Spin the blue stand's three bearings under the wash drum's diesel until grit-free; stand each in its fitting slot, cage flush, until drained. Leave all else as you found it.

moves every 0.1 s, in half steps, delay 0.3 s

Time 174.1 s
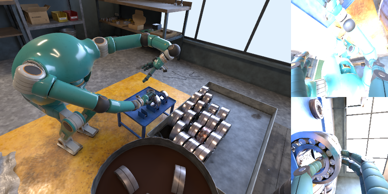C537 R525685499567513573509401510028t500465646i512510643m488510643e447635408 L504619469429570499501500400126t500582641i512419643m488419643e504583532

hold
hold
R497490499500500500500
hold
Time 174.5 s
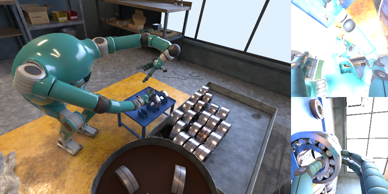C537 R525684499567514573509401510028t500465646i512510643m488510643e447635407 L504619469429570499501500400126t500582641i512419643m488419643e504583532

R500490500
hold
Rt500549476i500480490m500480489 Li500501501m500501501
R501498502t500527493i500490496m500490496 Lt500492504i500510504m500510504
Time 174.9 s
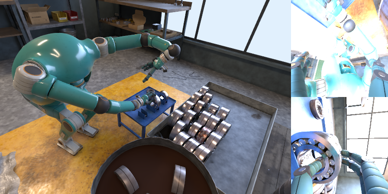C537 R525684499567514573509401510028t500465646i512510643m488510643e447635407 L504619469429570499501500400126t500582641i512419643m488419643e504583532

Rt500499500i500500501m500500501 Lt500489504i500513504m500513504
R500498500t500498500i500501500m500501500 Li500513503m500512503
Rt500498500i500503500m500503500 Lt500493502i500511501m500511501
Rt500499500i500505500m500505500 Li500506500m500505500
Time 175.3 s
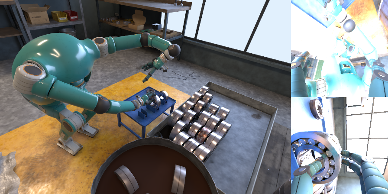C537 R525684499567513573509401510029t500465646i512510643m488510644e447635407 L504619469429570499501500400126t500579643i512423645m488423645e504583532

Rt500495500i500516502m500516502 Lt500497500i500505500m500505500
Rt500493499i500521502m500522502 Lt500492500i500504500m500504500
Ri500519502m500520502 Lt500496502i500505501m500505501
Rt500499499i500513501m500513501 Lt500479504i500518502m500518502
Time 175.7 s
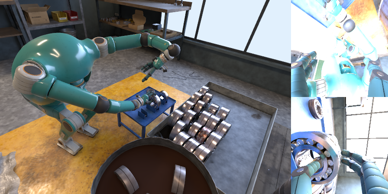C537 R525684499567513573509401510037t500459647i512513644m488513644e447635407 L503619469429570499501500400117t500570646i512436647m488436647e504583532

Rt500504500i500507501 Lt500498499i500501500m500501500
Rt500507500m500503501 Li500497499
Rt500508500 Lt500502498i500498499m500498499
Rm500501500 Lt500503499i500495499m500496499
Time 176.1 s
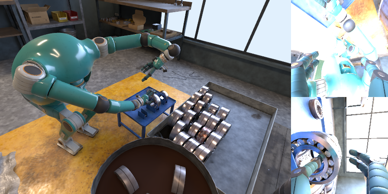C537 R525684499567513573509401510063t500455646i512534646m488535646e447635407 L503619469429570499501500400091t500555649i512448648m488448648e504583532

hold
R493504490 Lt500502499
R482508475
R470500463502500499500
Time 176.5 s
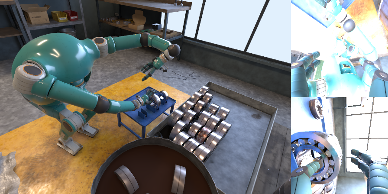C537 R525684499567514573509401510058t500461646i512536646m488536647e447635407 L503619469429570499501500400103t500561646i512441647m488442647e504583532

R461484458e507498420 Lm500499500
R464466459e512484420 L501504506500498500500
R473452464e514472430 L502510514500492500500
R486452474 L505524531500484500500
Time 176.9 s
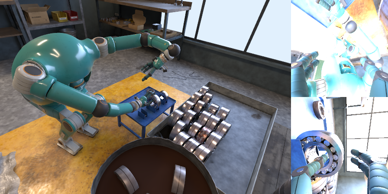C537 R520685493568513573509401509057t500462646i512536646m488536646e448636395 L503619469429570499501500400105t500562645i512440647m488440647e504583532

R499462478 L509538549500476500500
R510474482 L513550567500468500500
R516486486 L514560577500462500500
R520494486 L514564584500458500500
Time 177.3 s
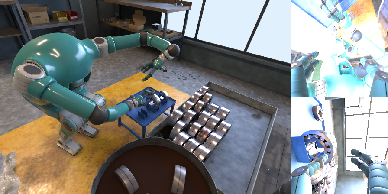C537 R515674485568513573509401510057t500462646i512536646m488536646e450630383 L505624475430570491513500401105t500562645i512440647m488440647e500583539

R522496485 L515564586502458499500
R520496486 L515564586502458499500
R520494486 L515566586499458498500
R520494486 L515566586499458498500
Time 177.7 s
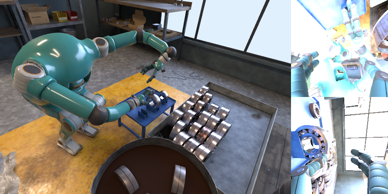C537 R519672483567513573509401509057t500462646i512536646m488536646e451629381 L507636490434570473538500408105t500562645i512440647m488440647e488580555

R521496484 L514564584502458499500
R521496484 L514566584502458499500
R520496486 L513566586502458499500
R520496486 L513566586502458499500
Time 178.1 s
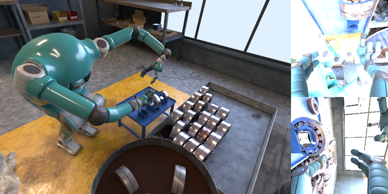C537 R524671479567513573509401509057t500462646i512536646m488536646e451628379 L511652511448570451569500427105t500562645i512439647m488440647e479576562

R520496486 L514566584500458500500
R522494485 L513566582500458500500
R522494485 L512566583502458499500
R520496486 L512564583502460499500
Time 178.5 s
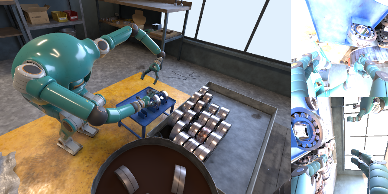C537 R528670476567513573509401509057t500462646i512536646m488536646e451628379 L515667529466570437588500453105t500562645i512439647m488440647e478578563

R520496486 L513566582501460497500
R518496487 L513570576502462499500e514560491
R516496488 L511572567502464499500
R512496492 L509566544499474498500
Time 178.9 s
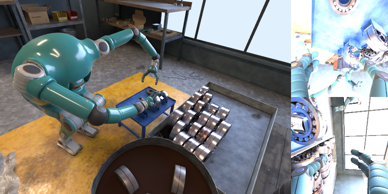C537 R532669473567513573509401509057t500462646i512536646m488536646e452627379 L518680545484570431598500478105t500562645i512439647m488440647e480587563

L502560523500488500500
R502500499 L503540505
hold
hold
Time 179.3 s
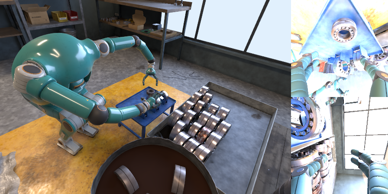C537 R536668471567513573509401509057t500462646i512536646m488536646e452626379 L520696558501570429600500501105t500562645i512439647m488440647e482603561

hold
hold
L500500500
L503502501
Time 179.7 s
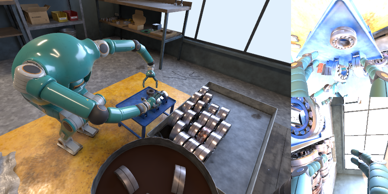C537 R536669471567513573509401509057t500462646i512536646m488536646e452626379 L520698558501571429600500501105t500562645i512439647m488440647e482605561

hold
hold
hold
L504512498t500495500i500505500m500504500
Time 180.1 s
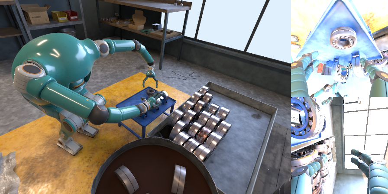C537 R536669471567513573509401509057t500462646i512536646m488536646e452626379 L521698558501571429600500501105t500562645i512439647m488440647e482606561

L510528498
L512538497500498500500t500495500i500505500m500504500
L510542498i500503500m500504500
L505542497t500498500i500502500
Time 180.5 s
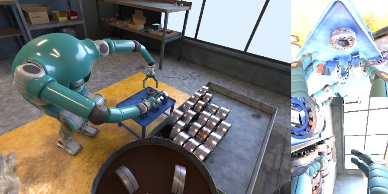C537 R536669471567513573509401509057t500462646i512536646m488536646e452626379 L522701558501571429600500501099t500558645i512443647m488442647e482610560

L502538499t500498501i500504501m500503501
L502528499t500483501i500515501m500514501
L498520496t500496500i500504500m500504500e468586469
L497510497t500485500i500511500m500512500e474562477
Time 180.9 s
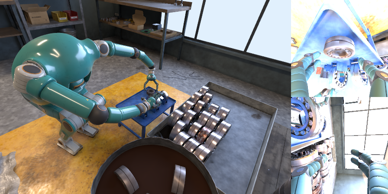C537 R536669471567513573509401509057t500462646i512536646m488536646e452626379 L523709557501571429600500502094t500556645i512445647m488445647e479626555

Lt500509499i500493499m500493499
hold
Lt500511499i500491499m500491499
Lt500504499i500497499m500496499
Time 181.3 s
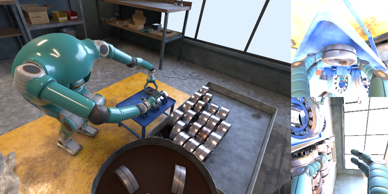C537 R536669471567513573509401509057t500462646i512536646m488536646e452626379 L523713557501571429600500502077t500547646i512452647m488454647e475638551

Lt500501500
Lt500490500i500506500m500505500
Lt500492500i500506500m500506500
Lt500495500i500507500m500506500
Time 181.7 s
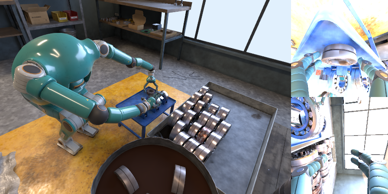C537 R536669471567513573509401509057t500462646i512536646m488536646e452626379 L523713557501571429600500502094t500556645i512445646m488446646e475637551

Li500506500m500506500
Li500506500m500506500
Lt500499500i500501500m500506500
Lt500497500m500505500
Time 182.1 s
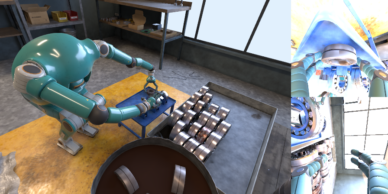C537 R536669471567513573509401509057t500462646i512536646m488536646e452626379 L523713557501571429600500502080t500549645i512452646m488452646e475637551

Lt500496500m500500501
Lt500496500
Lt500494500i500507501m500507500
Lt500476497i500522499m500523497
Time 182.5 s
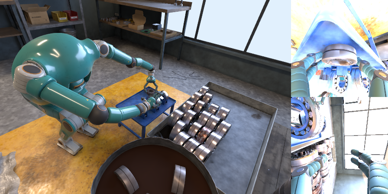C537 R536669471567513573509401509057t500462646i512536646m488536646e452626379 L523713557501571429600500502077t500547645i512452646m488455646e475637551

Lt500460489i500535494m500535492
Lt500455486i500538492m500538491
Lt500453484i500539491m500539490
Li500540491
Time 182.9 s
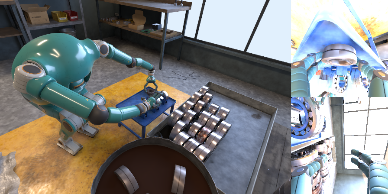C537 R536669471567513573509401509057t500462646i512536646m488536646e452626379 L523713557501571429600500502073t500545646i512454647m488457647e475637551

hold
hold
hold
Le508484507
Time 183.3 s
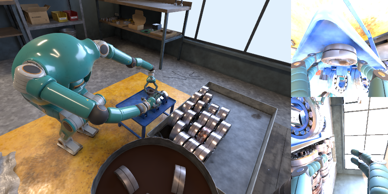C537 R536669471567513573509401509057t500462646i512536646m488536646e452626379 L523713557501571429600500502071t500544645i512455646m488457647e475637551

hold
Le511476510
Rt500508500i500492500m500492500 L502492504e517454518
Rt500512500i500488500m500488500 L502476504e524426529
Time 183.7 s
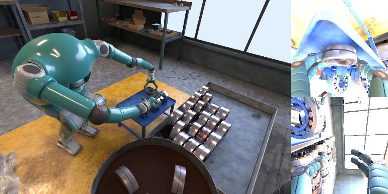C537 R536669471567513573509401509057t500462646i512536646m488536646e452626379 L523713557501571429600500502071t500544645i512455646m488457647e476635552

Rt500512500i500488500m500488500 L503450503
Rt500512500i500488500m500488500 L503422501
Rt500513500i500488500m500488500 L501404502
Rt500513500i500488500m500488500 L499398503
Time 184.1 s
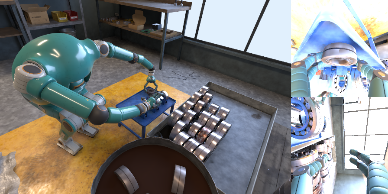C537 R536669471567513573509401509041t500470646i512528647m488529647e452626379 L523710557501571429600500502071t500544645i512455646m488458647e480621557

Rt500505498i500496499m500496499 L499410503
Rt500518492i500486495m500486495 L498430501
Rt500503499i500498499m500498499 L498454501
Rt500517493i500487495m500487495
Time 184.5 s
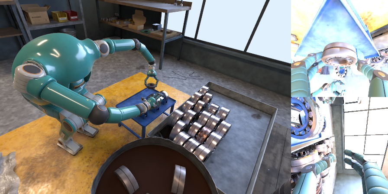C537 R536669471567513573509401509012t500485645i512515647m488515647e452626379 L523688557501571430600500502071t500544645i512455646m488458647e481596563

Rt500494504i500502503m500502503
Rt500505498i500495499m500495499
Rt500509496i500492497m500492497
Rt500494503i500503502m500503502
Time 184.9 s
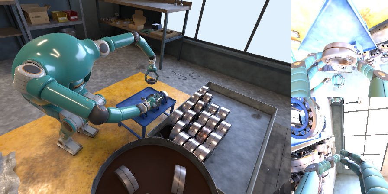C537 R536669471567513573509401509000t500496641i512507643m488507643e452626379 L523683557501571429600500502071t500544645i512455646m488458647e480591564

hold
Rt500491504
Ri500503501m500503501
hold
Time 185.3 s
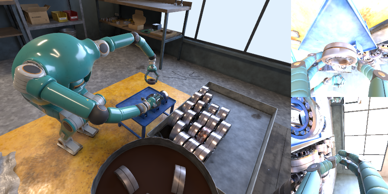C537 R536669471567513573509401509000t500495643i512507645m488507645e452626379 L523683557501571429600500502071t500544645i512455646m488458647e480591564

hold
hold
R498500501e489520496
Re480536496
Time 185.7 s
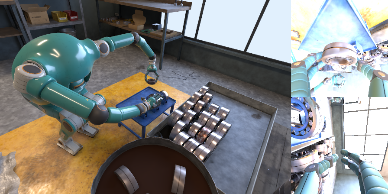C537 R536669471567513573509401509006t500488645i512511647m488511647e452626379 L523683557501571429600500502071t500544645i512455646m488458647e480591564

Re479538497 L500494500
Re479534498
Re481532502
R500498500
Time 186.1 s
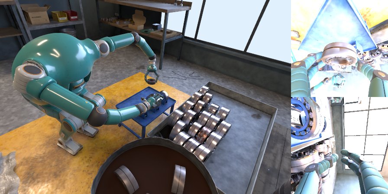C537 R536669471567513573509401509006t500488645i512511647m488511647e449632378 L523683557501571429600500502071t500544645i512455646m488458647e480591564

hold
hold
R497500499498500501500 L498496496
R482496504487492501500e480526489 L488494479500508500500
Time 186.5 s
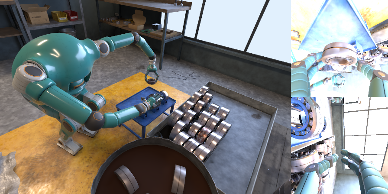C537 R536669471567513573509401509006t500488645i512511647m488511647e447635378 L523683557501571429600500502071t500544645i512455646m488458647e480591564

R465492505475482503500e463546486 L473490455500516500500
R449486504463476506500e469532481 L460486432500522500500
R437484502454472506500e497492470 L452484419500526500500
R435484503452470505500e523458468 L448484412500530500500
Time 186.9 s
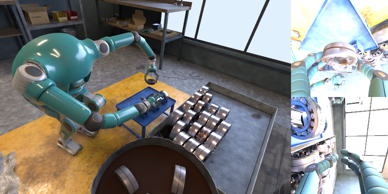C537 R533668472564519575509402516006t500488645i512511647m488511647e442641377 L521683554498571429600500497071t500544645i512455646m488458647e479587564

R434486506451468507500e536438477 L448486412500530500500
R433484509451468509500 L448484412500530500500
R432486509451468509500 L448484412501530502500
R432486509451466507500 L447484410501530502500
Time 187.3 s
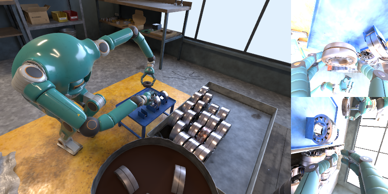C537 R519666473547546575506413550006t500488645i512511647m488511647e445635371 L510680536484571431597500477071t500544645i512455646m488458647e476578564

R433486509451466507500 L448486412498528501500
R433486511449468508500 L448484412498528501500
R433486511449468508500 L449484409500530500500
R433486511451468509500 L449484409500530500500
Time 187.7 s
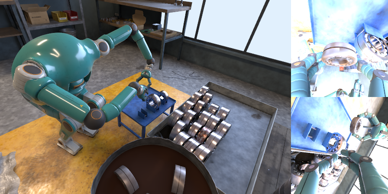C537 R502663474524577559492441580006t500488645i512511647m488511647e454619373 L497677514467571438589500454071t500544645i512455646m488458647e475574564

R434486510451468509500 L447484410499528503500
R433486511451468507500e518438582 L448484412498528501500
R435488512452470507500e511444585 L451486413500528500500
R447490509461476507500 L460488428500524500500
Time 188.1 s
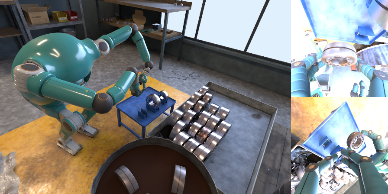C537 R487660476508595530473473592006t500488645i512511647m488511647e460605387 L485675494454571447576500435071t500544645i512455646m488458647e479578563

R461494507471482504500 L470488450500516500500
R480498505e497488528 L486492474500508500500e516508486
R495498503496498502500 L497496493
hold
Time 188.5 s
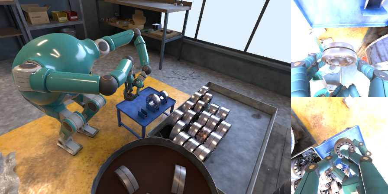C537 R475658477501600501456499590006t500488645i512511647m488511647e461596403 L476673479446571456563500423071t500544645i512455646m488458647e484585559

R500500500
hold
R500500500
B502500497
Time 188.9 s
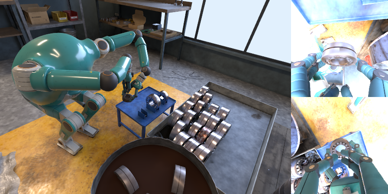C537 R475658477500600500455500589006t500488645i512511647m488511647e461596404 L475673478445571456562500422071t500544645i512455646m488458647e485585558

B509500488
B518499475
B527498461
B535497449
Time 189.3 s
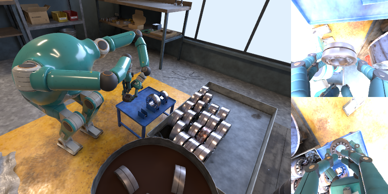C537 R475658476500600500456500590006t500488645i512511647m488511647e461596402 L476673477445571456562500422071t500544645i512454646m488458647e488585556

B542496440
B547495433
B550495429
B552494426
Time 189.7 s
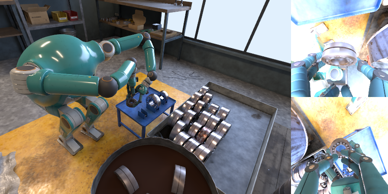C537 R487658456500600500468500595006t500488645i512511647m488511647e464596381 L488673456440571464552500414071t500544645i512455646m488458647e513585530

B551494426
B549494429
B545495435
B540496442
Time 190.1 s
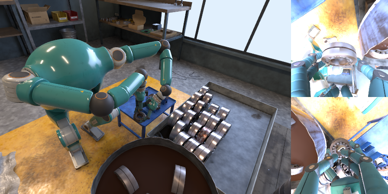C537 R501658418500600500489500599006t500488645i512511647m488511647e462596349 L502673418433571478531500405071t500544645i512455646m488458647e543585483

B533497451
B526498463
B517499476
B507500489
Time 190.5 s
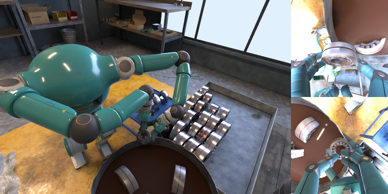C537 R506658382500600500508500600006t500488645i512511647m488511647e455596325 L507673382430571491512500401071t500544645i512455646m488458647e559585442

hold
hold
hold
hold
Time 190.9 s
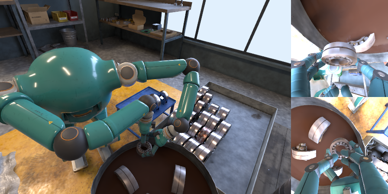C537 R506658371500600500515500599006t500488645i512511647m488511647e453596319 L507673371430571496506500400071t500544645i512455646m488458647e561585431

hold
R497526505 L496520502
R495554509 L493548505
R496582507500498500500 L495572504
